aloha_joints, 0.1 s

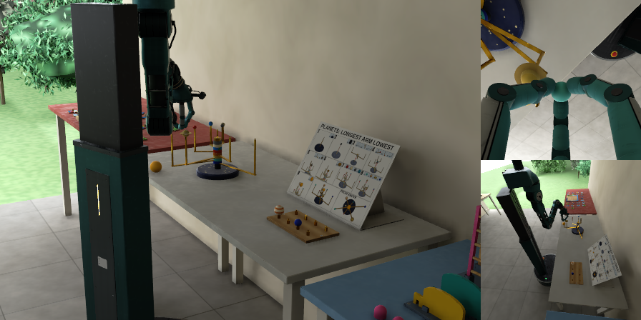R joints -42 5 130 -32 -105 -146, 355 172 243, 0 -1 -100, -99 15 -1, 16, tips 0 -16 151, 14 8 151, -14 8 151. Torso joints 772. Base. Camera -1252 -1479 769, 73 62 -28, 65 -76 0
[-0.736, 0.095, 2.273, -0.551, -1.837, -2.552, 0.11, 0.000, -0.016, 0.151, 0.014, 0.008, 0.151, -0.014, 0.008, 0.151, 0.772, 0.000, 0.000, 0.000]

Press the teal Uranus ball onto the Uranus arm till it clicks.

[-0.802, 0.198, 2.165, -0.531, -1.827, -2.556, 0.01, 0.000, 0.002, 0.141, -0.008, -0.005, 0.137, 0.009, -0.007, 0.135, 0.772, 0.000, 0.000, 0.000]
